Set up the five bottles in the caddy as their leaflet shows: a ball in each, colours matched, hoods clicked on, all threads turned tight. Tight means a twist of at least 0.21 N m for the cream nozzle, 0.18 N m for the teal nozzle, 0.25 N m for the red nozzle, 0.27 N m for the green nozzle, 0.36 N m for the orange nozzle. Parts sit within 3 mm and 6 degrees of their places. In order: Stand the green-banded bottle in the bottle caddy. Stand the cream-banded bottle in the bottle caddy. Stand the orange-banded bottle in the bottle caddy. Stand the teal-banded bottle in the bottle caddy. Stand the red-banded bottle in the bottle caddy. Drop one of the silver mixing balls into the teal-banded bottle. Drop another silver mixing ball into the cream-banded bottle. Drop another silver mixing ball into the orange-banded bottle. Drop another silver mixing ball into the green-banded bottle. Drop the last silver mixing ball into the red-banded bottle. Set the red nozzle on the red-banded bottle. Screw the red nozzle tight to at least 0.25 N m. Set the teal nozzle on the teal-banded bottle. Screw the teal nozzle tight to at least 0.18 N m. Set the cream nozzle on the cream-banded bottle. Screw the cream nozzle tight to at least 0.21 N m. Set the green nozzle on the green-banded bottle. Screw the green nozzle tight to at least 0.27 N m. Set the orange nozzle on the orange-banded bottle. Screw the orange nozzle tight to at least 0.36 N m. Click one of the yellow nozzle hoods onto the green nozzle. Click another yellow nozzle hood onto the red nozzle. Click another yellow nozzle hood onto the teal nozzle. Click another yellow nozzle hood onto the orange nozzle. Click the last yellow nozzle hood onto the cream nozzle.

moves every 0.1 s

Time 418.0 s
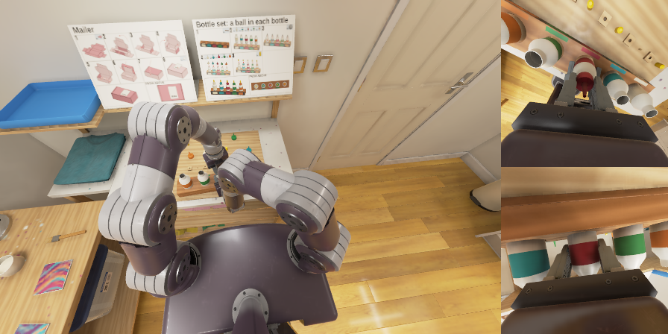C557 R464681356462547580410499457049e496587302 L466669353500600499586501550031e460558309

hold
hold
hold
R500499499500501500519 L500499499500499500514
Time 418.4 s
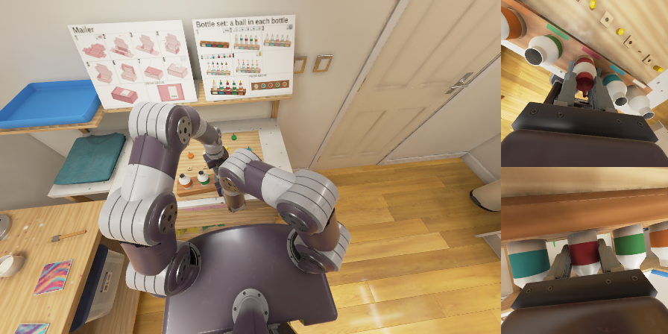C557 R464681356461547579410499456049e496587302 L466669353500600499585501552033e460558309

hold
hold
hold
R503497496500499500500 L501497499501495500500
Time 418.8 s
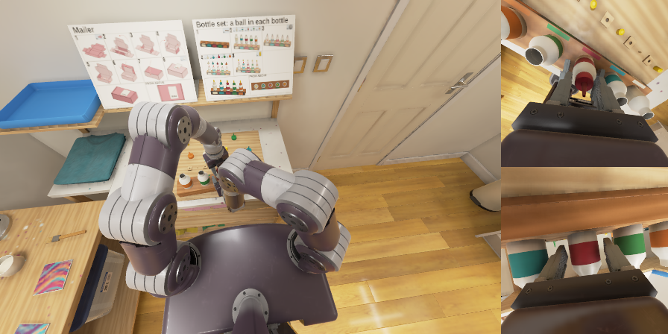C557 R464681356461547579410499457068e496587302 L466669353500600499585501553045e460558309

R506491487500496500500 L501492499501484500500
R511481477501490500500 L501487499500472499500
R518467469501482500500 L502484500500460499500
R524456469500477500500 L503484501500451500500
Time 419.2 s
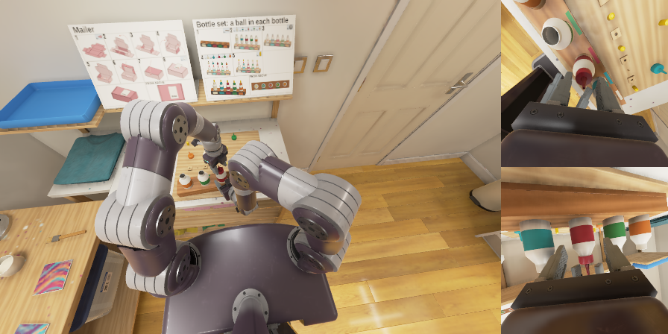C557 R471670345447547571420500440068e503578300 L466663353501600500549500587045e459555307

R526449479500478502500 L504485502500449500500
R531450492501484502500 L504486503500448500500
R540465504502495502500 L504488504499448499500
R547487512502506502500 L506490506500448499500
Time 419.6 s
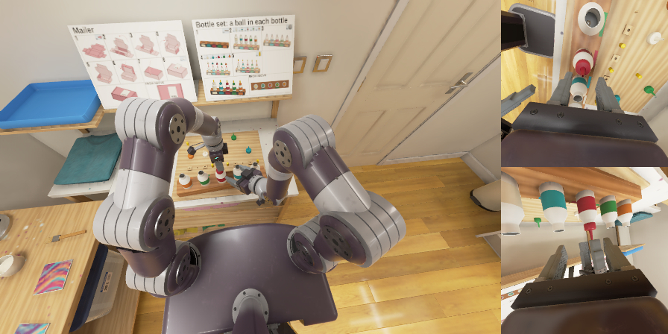C557 R486653344435544562431500428068e525560301 L467658355501600500472500596045e459553305

R549515516502512502500 L507493509500448499500
R548535517502515501500 L509497510501448498500
R545545517501515501500 L510502512502448497500
R538543516501513500500 L513508515504453497500
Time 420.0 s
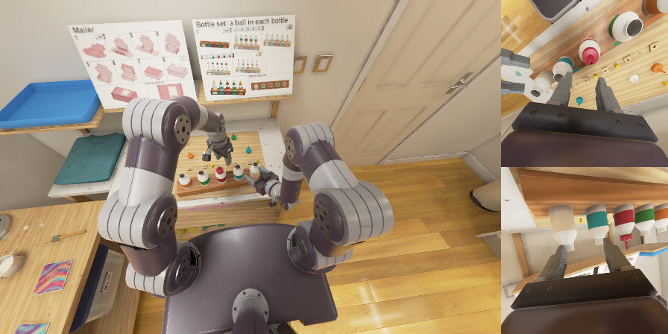C557 R506669351448542574418500443068e534574312 L472658360502600504412500548045e461554306

R525532513500510500500 L518517521507465497500
R513519508500506500500 L523524528510480496500
R505508503 L528529536514493495500
R501501500 L530531543516501495500
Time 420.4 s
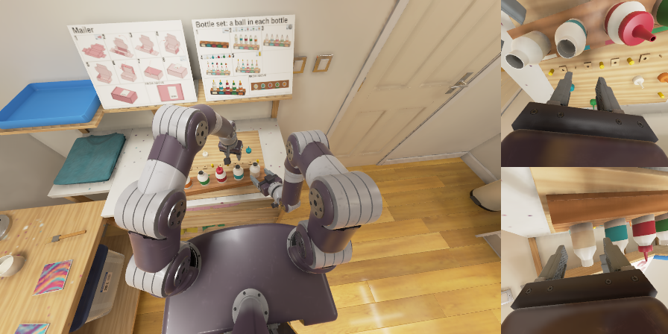C557 R511676355453542578414500449068e537584317 L482669374505598520403500524045e466563313

L530529548517504495500
L528525550515504496500
L525521550512503496500
L521518544509502497500
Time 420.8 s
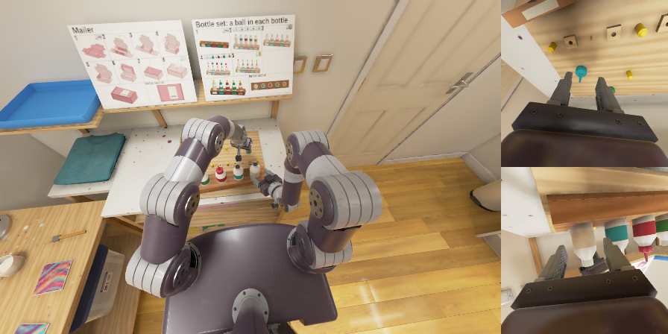C557 R511676355454542578414500449068e537584317 L494681396511592537404501527045e471581322

L514515530
L507510516
L502504505502501500500
L500500500
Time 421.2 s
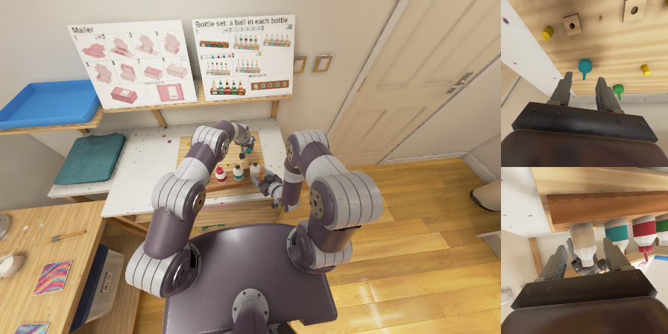C557 R511676355454542578414500449068e537584317 L497685403512591540404500528045e473591326

hold
hold
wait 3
L499499499
L498499499
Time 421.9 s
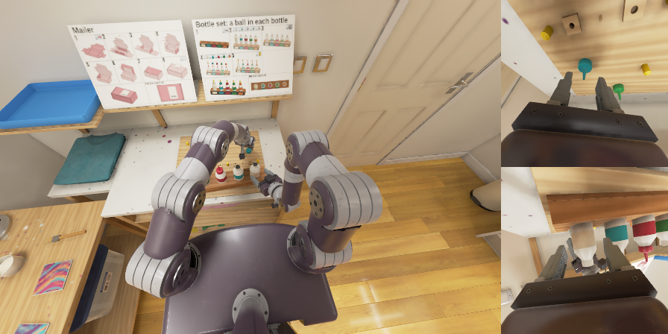C557 R511676355454542578414500449068e537584317 L497685403512591540404500529045e473591326

hold
hold
hold
L500507502
L501516504
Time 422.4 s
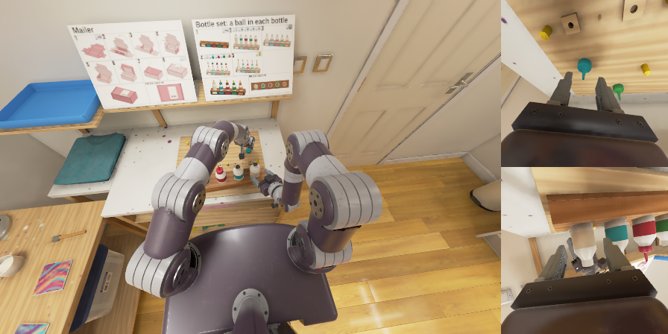C557 R511676355454542578414500449068e537584317 L497686404512591540404500529045e473592327

L502525506
L502528508501501499500
L501522506
L501511502
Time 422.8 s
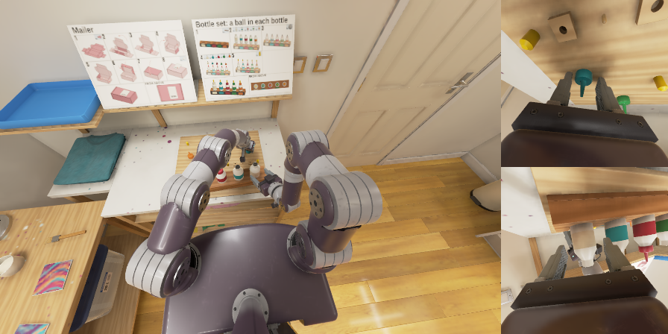C557 R511676355454542578414500449068e537584316 L497697406513591540404501529045e474604329

L500504500
hold
hold
hold
L500499499500500500477
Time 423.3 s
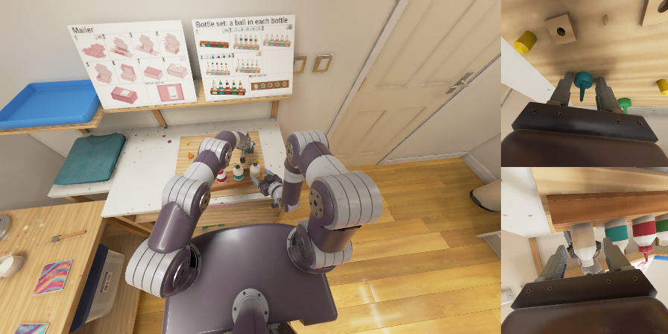C557 R511676355454542578414500449068e537584317 L498698407513591540404501529045e474605329

hold
hold
hold
R498494498 L499492498
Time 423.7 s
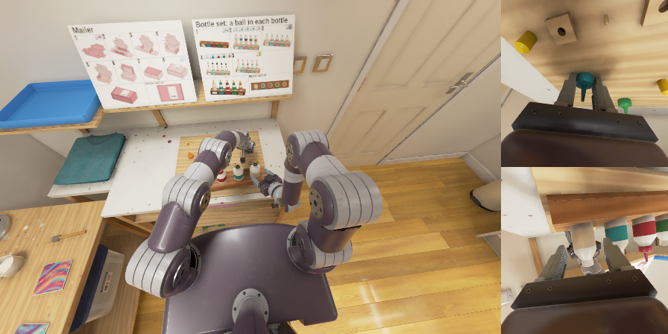C557 R511676355454542578414500449068e537584317 L498698407513591540404501529032e474605329

R496484497500499500500 L498481495499500501500
R487481491500500499500 L495468487498500501500
R472485482498502498500 L492457475497500501500
R461495481498505498500 L488451464496500501500
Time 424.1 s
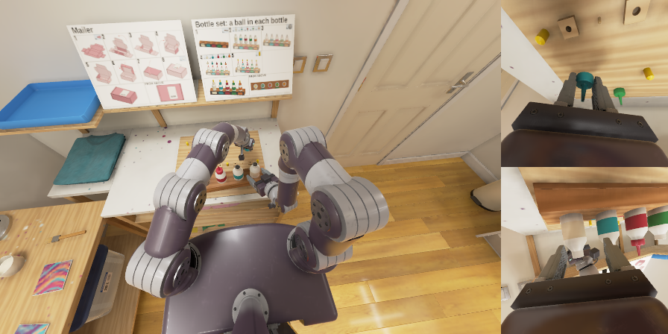C558 R504670350455544578414500450068e528576311 L496686401512591539404500529032e473590326

R458509488498507498500 L485453456495500502500
R465516497498506498500 L485459450494500502500
R478514506 L486467445493500502500
R491508508 L488474442494501502500
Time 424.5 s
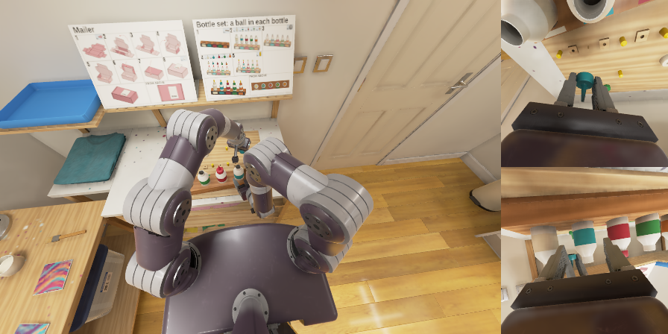C557 R490675350462547580410500457068e511580305 L490668381510594533404500529032e470566314

R498503504 L489479441495502502500
L490487448495501501500
L493496463496501501500
L496500479
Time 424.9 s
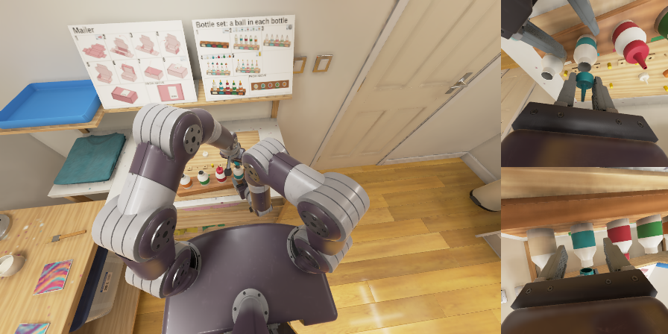C557 R489676351462547580410500457068e510581306 L486662360509595528405500531032e467554302

L498501492
L500500498
hold
hold
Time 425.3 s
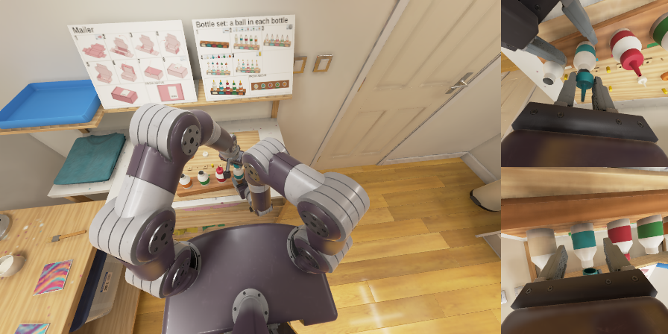C557 R489676351462547580410500457068e510580305 L486662358509596527405500532032e466553300

hold
hold
hold
hold
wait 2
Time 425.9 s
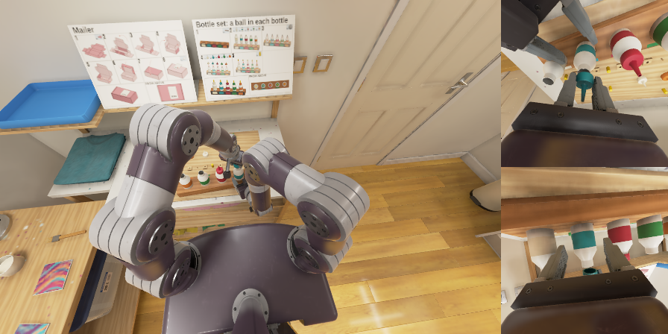C557 R489676351462547580410500457068e510580305 L486662358509596527405500532032e466553300

L501499498
hold
hold
hold
R498502505 L502503501494500502500
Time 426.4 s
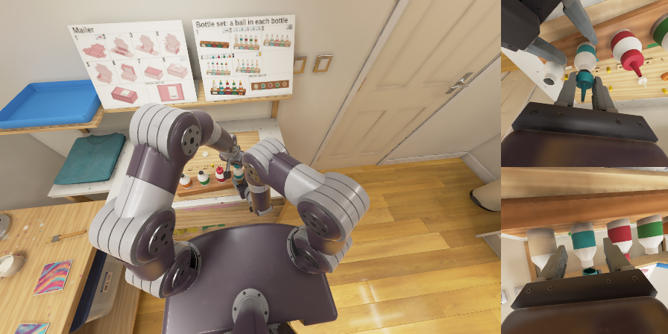C557 R489676351462547580410500457068e510580305 L486662358509596527405500532032e467553300

R496505511 L504507502489500504500
R494509516 L503507502492500503500
R492510518 L501505500
R493508514 L499502496
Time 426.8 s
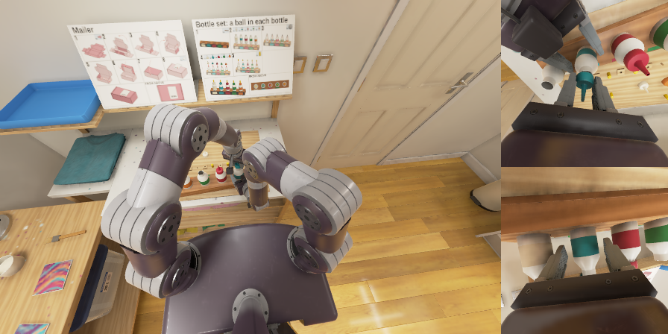C557 R486680357462547580410500457068e510584309 L487665358505599516405500532032e468557304

R495505508 L498500494502500499500
R497502503 L499500495507500497500
R499500501 L499502497512500496500
L500503499515500495500
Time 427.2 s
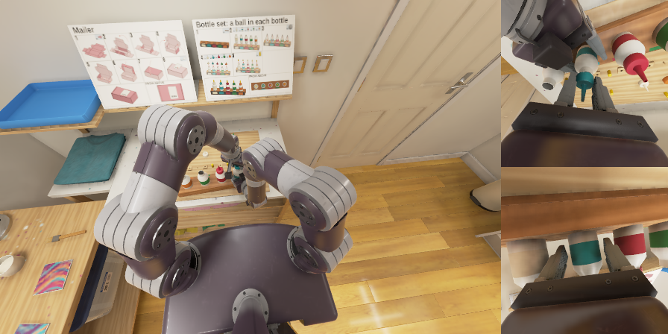C557 R485681360462547580410500457068e510586311 L486665358509596527405500532032e468555302

L501504499515500495500
L500504498509500496500
Le497510490
L500505498
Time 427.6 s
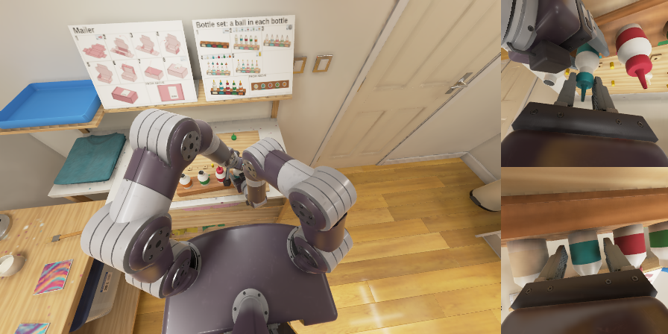C557 R485681361462547580410500457068e510586311 L486665358514590541405500532032e466555299

Le499509494
Le499508495
hold
hold
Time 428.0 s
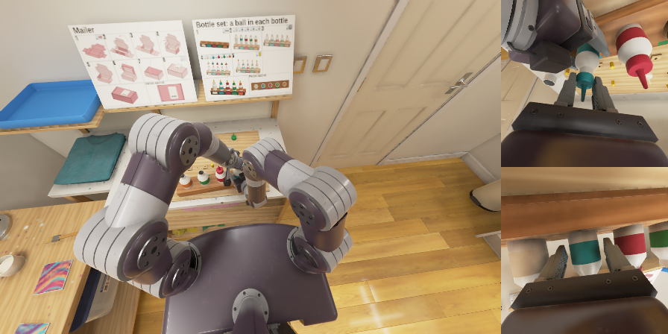C557 R485681361462547580410500457068e510586311 L486665358514590541405500532032e466556298

L500503498
L500502498
L500500498
L500498498
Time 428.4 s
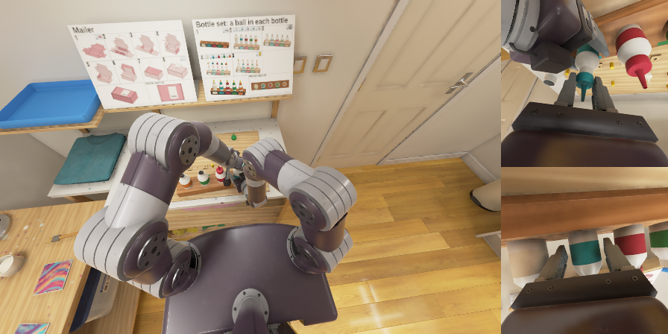C557 R485681361462547580410500457068e510586311 L486665358514590540405500532032e466556297

hold
hold
hold
hold
hold
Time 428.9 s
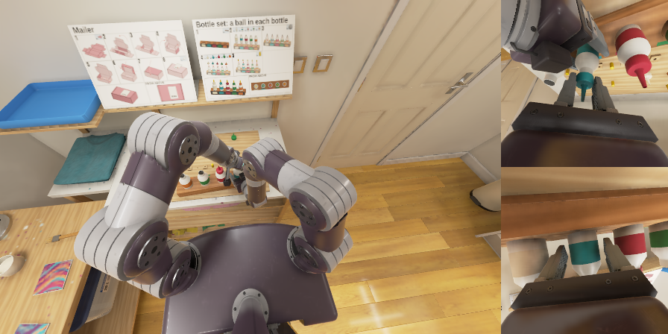C557 R485681360462547580410500457068e510586311 L486665358514591540405500532032e466556297

L500497499497500501500
L500495499494500503500
L501495500492500503500
L501494501491500503500
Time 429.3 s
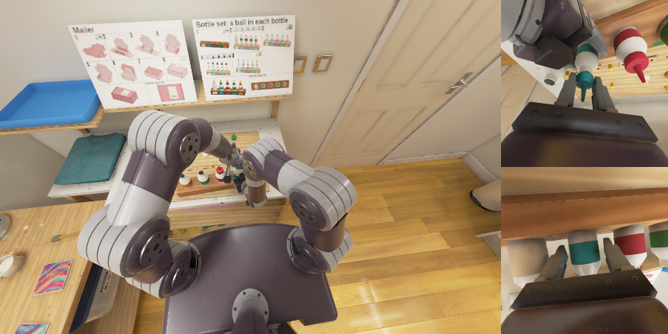C557 R485681360462547580410500457068e510586311 L487663358511594533405500532032e466555298

L501496500493500502500
hold
hold
hold
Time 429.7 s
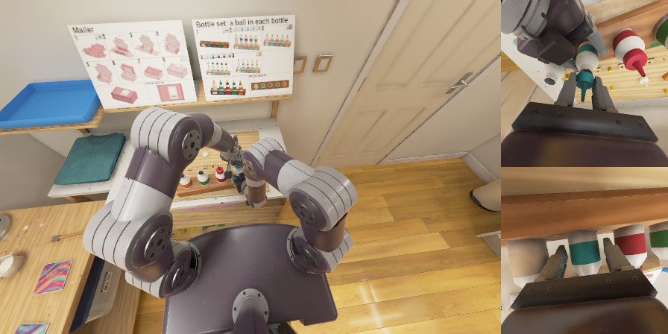C557 R485681360462547580410500457068e510586310 L487663358509596527405500532032e467555299

hold
L500499499
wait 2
L500503501494500503500
L500506502489500504500
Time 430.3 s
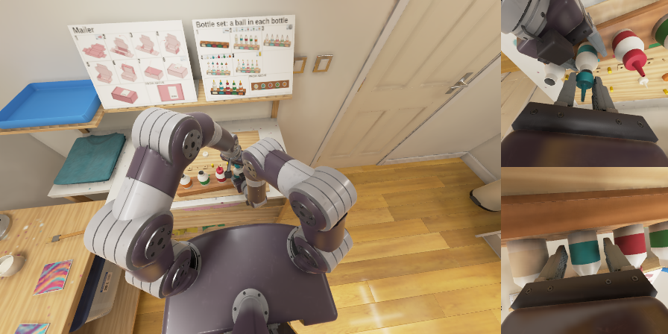C557 R485681361462547580410500457068e510586311 L487663358508597524405500532032e467556301

L500506502492500503500
L500504500
L499502496
L498500493502500500500
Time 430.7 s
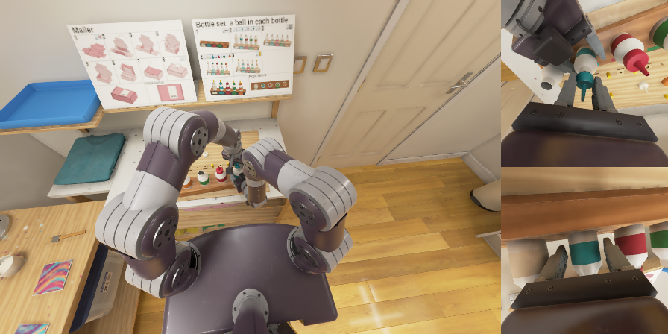C557 R485681360462547580410500457068e510586310 L486665358505598517405500532032e468558303

L499500495507500498500
L500502498513500495500
L500502500516500494500
L500501500515500495500
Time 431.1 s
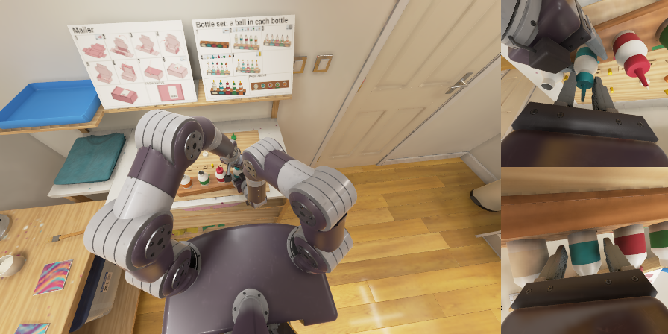C557 R485681360462547580410500457068e510586311 L486666358511594533405500532032e467556299

L500500499509500497500
hold
hold
hold
